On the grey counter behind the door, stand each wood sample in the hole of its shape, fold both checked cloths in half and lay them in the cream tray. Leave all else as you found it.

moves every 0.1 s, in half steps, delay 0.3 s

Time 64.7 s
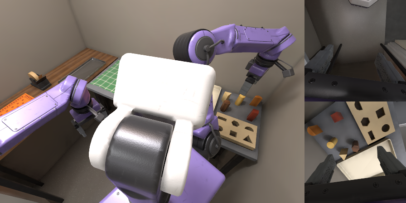C549 R606620374500600500427500432094e528554344 L438637335500600500427500432094e402575259

hold
R500494500 L500494500
R500482500e500482500 L500482500e500482500
R500462500e500464500 L500462500e500464500
R499444498e499446498 L500444500e500446500
R499430498e501438496 L499430498e501436497
R499430498e501438496 L499432498e501436497
R500434500e501440497 L499434498e502438499
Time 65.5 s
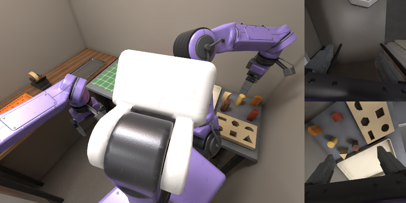C549 R606618374500600500427500432094e528552344 L438635335500600500427500431094e403573259

R500440500e500442500 L500440500e500442500
R500450500e499444504 L500450500e499446503
R500466500e500456506 L500466500e497458503
L500484500
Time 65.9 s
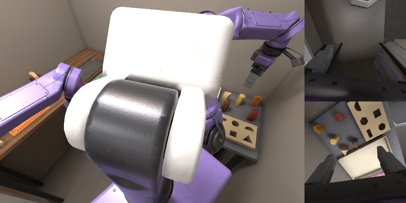C549 R606608373500600500427500432094e528543343 L438624335500600500427500431094e403563259

hold
hold
hold
hold
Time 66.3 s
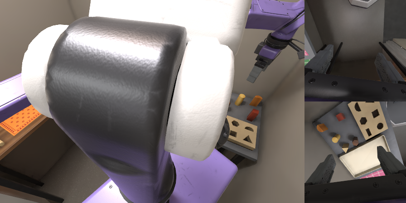C549 R606601373500600500427500432094e528535344 L438618335500600500427500432094e402556259

Re491514519
Re481532546
R500500500e475552569
Re475564579
Re479572580
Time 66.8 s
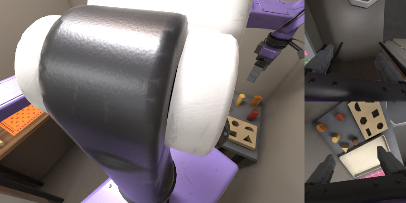C549 R606601374500600500427500432094e528535344 L438618335500600500427500431094e402556259

Re485576578
R487500493e479566559
R468500485e463546530
R437500472e435528500
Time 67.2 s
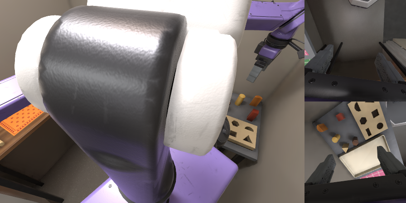C549 R606601374500600500427500432094e524544355 L438618335500600500427500431094e402556259

R405498459e406520473
R381498449e387520454
R371498444e378524440
R381500449e390524436
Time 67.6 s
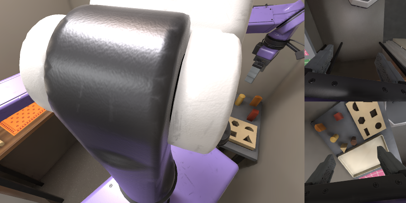C549 R603602372500600500427500432094e519552362 L439618335500600500427500431094e402556259

R403500457e412522440
R434502470
hold
hold
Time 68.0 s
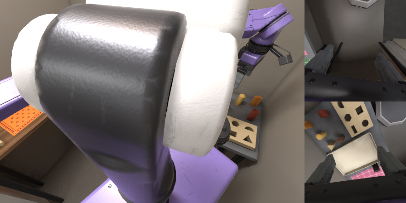C549 R585601364501600501427501432094e501556354 L438618335500600500427500431094e402556259

R495500497
hold
hold
hold
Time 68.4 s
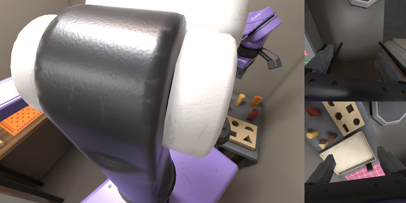C549 R577601361501600500427501432094e494558349 L438618335500600500427500431094e402556259

hold
B501500500
B506500500
B515500500
B527500500
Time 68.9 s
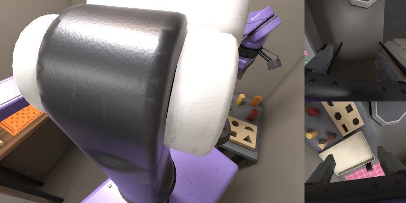C549 R576601361500600500427500432094e494558348 L438618335500600500427500431094e402556259

B537500500
B547500500
B555500500
B562500500
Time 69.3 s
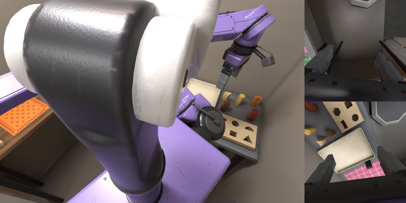C549 R572601365500600500427500432094e490558352 L434617340500600500427500431094e399556263

B566500500
B570500500
B572500500
B572500500
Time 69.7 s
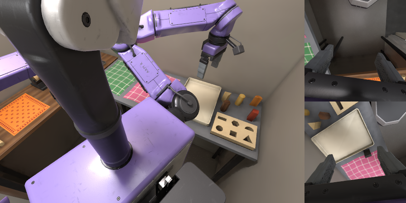C549 R553601385500600500427500432094e471558373 L415618359500600500427500431094e379556284

B570500500
B567500500
B562500500
B555500500
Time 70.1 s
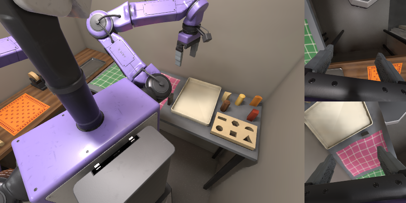C549 R535601404500600500427500432094e456558389 L397618379500600500427500431094e364556300

B547500500
B538500500
B528500500
B517500500
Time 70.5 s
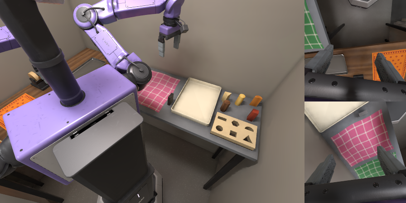C549 R518601422500600500427500432094e438558408 L380618397500600500427500431094e346556319

hold
B501500494
B499500485
B500500474
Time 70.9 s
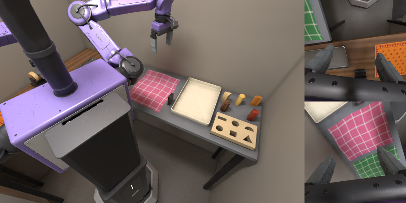C549 R511601430500600500427500432094e429558417 L373618404500600500427500431094e338556328

R501500502 L501500504 B500500465
B500500455
R502500499 B500500447
B500500439
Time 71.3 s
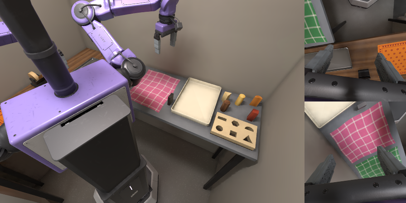C549 R517601426500600500424500435094e433558418 L378618407500600500424500435094e338556332

B500500433
R502500499 B499500427
R502500499 L501500502 B500500422
B500500417
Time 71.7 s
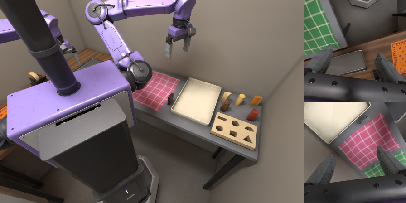C549 R532601413500600500415500448094e446558418 L392618416500600500415500448094e340556347

B500500415
L502500499 B500500414
B500500413
B500500414
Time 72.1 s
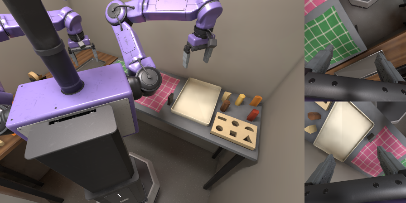C549 R550601391500600500405500468094e467558415 L414618425500600500405500468094e348556369

B500500416
B500500419
B500500423
B500500429
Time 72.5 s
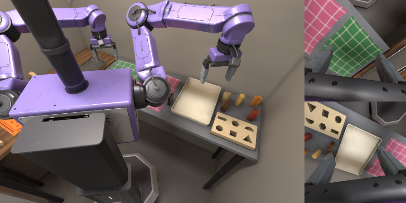C549 R563601363500600500400500492094e489558406 L440618429500600500400500492094e362556391

B500500436
B500500443
B500500451
R499500502 B500500460
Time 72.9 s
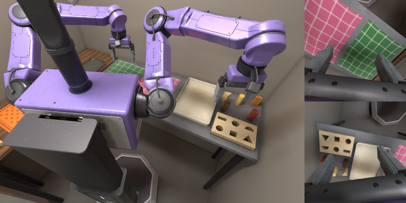C549 R569601336500600500401500514094e506558394 L463618428500600500401500514094e379556407

L498500501 B500500470
B500500479
B500500489
R497498503 L496500501
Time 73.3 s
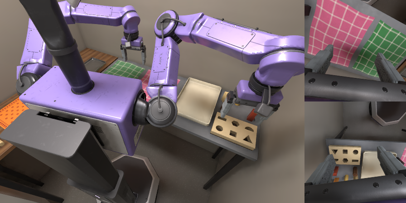C549 R570601319500600500404500527094e516558384 L476618424500600500404500527094e392556415

hold
hold
R500500500
hold
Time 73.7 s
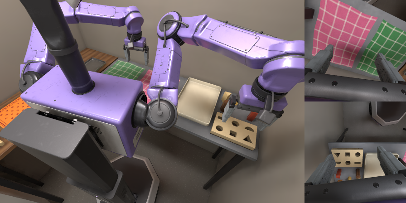C549 R569601316500600500405500530094e518558382 L479618423500600500404500529094e395556417

hold
hold
hold
R500500500500500500471
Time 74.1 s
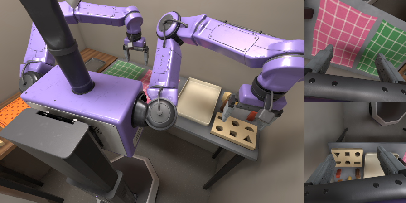C549 R569601316500600500404500530094e518558382 L478618423500600500404500529094e395556417

R502502502500502500460
R514508513500508500461
R530518531502518498490
R555532557504534499500e502512509
R579546581507548497500e506518510
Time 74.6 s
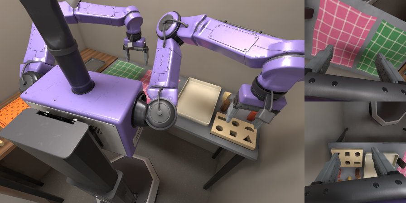C549 R569601316500600500405500530055e518558382 L478618423500600500404500529094e395556417

R597558599507560495500e512522511
R609564610507566495500e516524512
R616568615508570493500e522526511
R618570618508572492500e528530510
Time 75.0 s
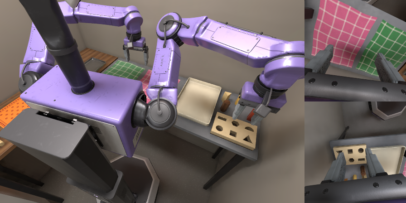C549 R576605323501600501410500543045e518559383 L478618423500600500404500529094e395556417

R619570620508572492500e533534509
R620572618508574490500e539538509
R620574618506576489500e541544509
R618576616506578489500e545548508
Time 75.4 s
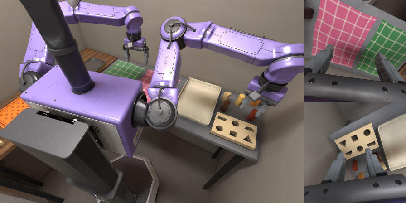C549 R593615340504600503430501571045e521563385 L478618423500600500404500529094e395556417

R616576615505580489500e550556507
R616578613505580489500e557560502
R617578613503582486500e564566498
R617580611503580486500e572570489
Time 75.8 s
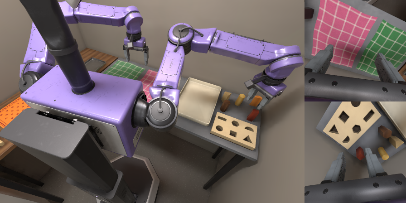C549 R613627359511599503467501595045e529571386 L478618423500600500404500529094e395556417

R613576611501576488500e583572477
R608572603501566488500e592572465
R593558590500548490500e589562456
R573542569e580548454
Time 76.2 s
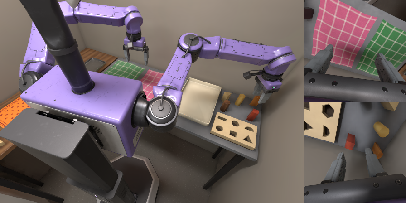C549 R628638375516599498504501600045e537579386 L478618423500600500404500529094e395556417

R546524545e555528465
Re529514480
hold
hold
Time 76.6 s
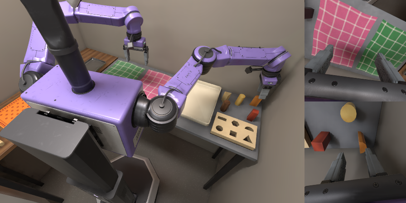C549 R643648389518598492533501594045e550589380 L479618423500600500404500529094e395556417

hold
hold
hold
hold
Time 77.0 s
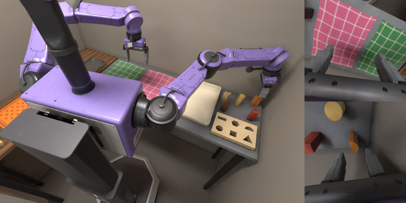C549 R646649392519598492535500594045e554590377 L478618423500600500404500529094e395556417

R500518500500504500500
R500538500500506500500
R502560498500510500500
R502572500502510500500
R502566500502508500500
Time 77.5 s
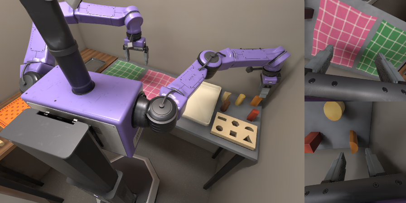C549 R646650392520598492535500594045e554591377 L478618423500600500404500529094e395556417

R500554500e507534495 Le500500502
R500534500
R500518500500502500500
hold
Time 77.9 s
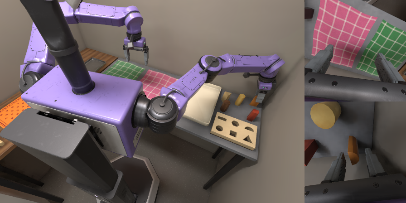C549 R647660392519598492540500592045e555595377 L479618423500600500404500529094e395556417

R500502500500500500460
R500500500500500500460
R500498500500500500469
hold
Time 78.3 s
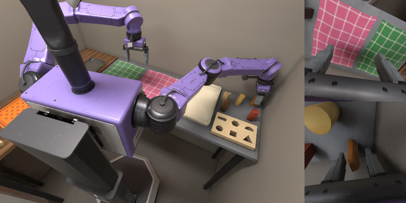C549 R647663392519598492541500591044e556598376 L478618423500600500404500529094e395556417

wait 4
R498472500
R498442500
R498396498
R494368490e487432503
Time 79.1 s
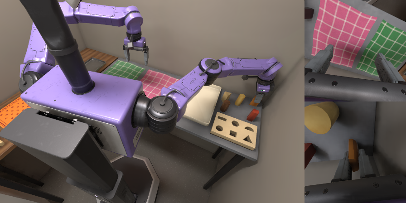C549 R647663392519598492541500591020e556598376 L478618423500600500404500529094e395556417

R476368460e461428520
R453388422500502500500
R431424387502504500500
R415454363e415450543
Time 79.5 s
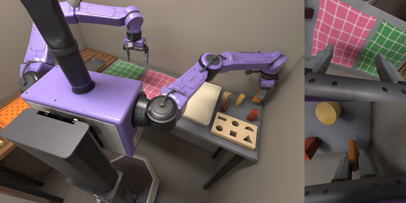C549 R647651392519598492540500591020e555591377 L479618423500600500404500529094e395556417

R406482349502506500500e422470538
R405502344e434482531
R410522349500506500500e452494522
R419542366e468504516
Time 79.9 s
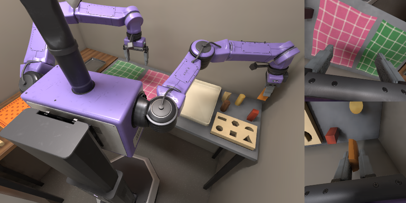C549 R639637378519598493541498591020e544581382 L478618423500600500404500529094e395556417

R440564401e485518511
R462582439e498534510
R482588471e507542508
R492582488e507538506
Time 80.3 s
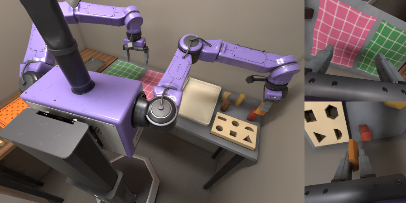C549 R625638356520598494544497590020e535579386 L478618423500600500404500529094e395556417

R497556495e505528503
Re504516501
R497512497
hold
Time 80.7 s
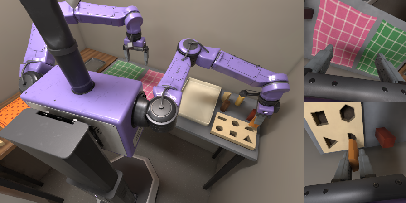C549 R621651348519598493544498590020e535584388 L478618423500600500404500529094e395556417

hold
hold
hold
R502502502502502500500
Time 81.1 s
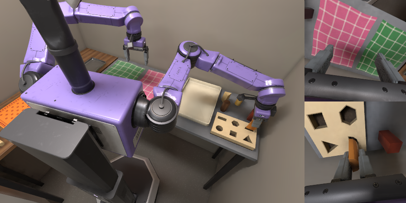C549 R621655348519598493544498590020e536586388 L478618423500600500404500529094e395556417

R502506502504504501500
R502510502
R502512500
R500514500
R500516500
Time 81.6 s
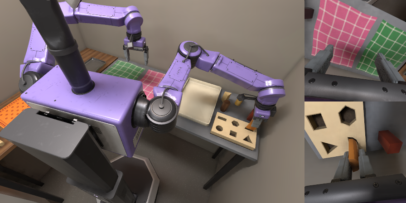C549 R621655348519598494545497589020e536586388 L478618423500600500404500529094e395556417

R500516500
R500518500500500498500
R500516500
R500516500
